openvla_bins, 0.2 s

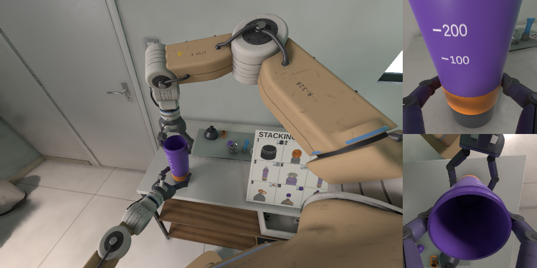R -97 57 518, 0 78 63, -97 -15 19, 83, tips 0 -51 146, 0 49 147. L -97 170 605, 41 -37 84, 91 26 -33, 74, tips 0 47 146, 0 -43 147. Base. Head -33 39. Camera 576, 0 -78 -63

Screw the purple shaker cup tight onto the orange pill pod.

128 127 129 128 164 157 138 128 128 128 128 128 128 128 128 128 128 128 128 119 128 128 128 128 129 127 128 128 128 128 128
